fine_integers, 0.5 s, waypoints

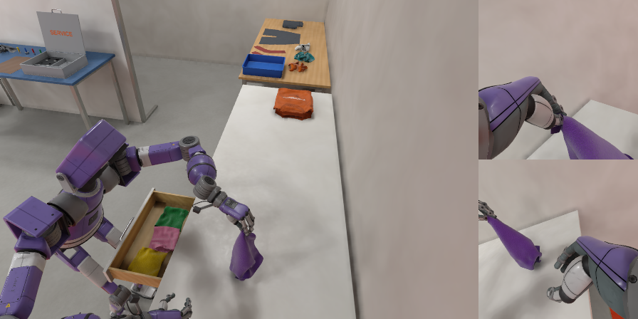R 569 -153 967, -17 80 -57, 98 8 -17, 38, tips 15 20 124, 21 73 125, 4 74 125, -13 74 122. L 704 113 1086, 51 -7 -86, -85 12 -51, 0, tips 14 -43 125, 22 -50 126, 7 -53 127, -12 -47 122. Base. Camera 894 -457 1956, -28 70 -66, 92 38 2
56858,-15333,96695,-15970,-15917,-6463,3824,1486,2022,12421,2095,7325,12522,391,7366,12499,-1267,7374,12170,70435,11320,108562,-17935,20630,-5674,0,1447,-4272,12466,2227,-5027,12567,673,-5261,12688,-1246,-4705,12191,0,0,0

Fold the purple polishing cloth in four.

56320,-15139,96952,-15333,-15049,-6820,3838,1500,2008,12420,2092,7331,12520,394,7373,12495,-1264,7380,12166,65865,11505,114763,-18213,21375,-4872,0,1960,-8004,10382,1825,-2698,11359,474,-3885,11956,-1246,-4726,12190,-28,7,1
